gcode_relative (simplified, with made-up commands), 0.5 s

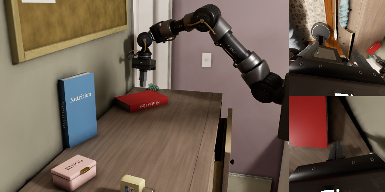R 265 -776 57, 11 2 -99, 3 -100 -2, 0. L 366 66 349, 3 -27 -96, 21 -94 27, 110. Camera 1321 199 458, -70 -64 -31, -67 74 -1

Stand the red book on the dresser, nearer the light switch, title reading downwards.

T1 G91 G1 X11.8 Y-3.2 Z0.4 A-0.4 B-1.3 C2.4 S5.0
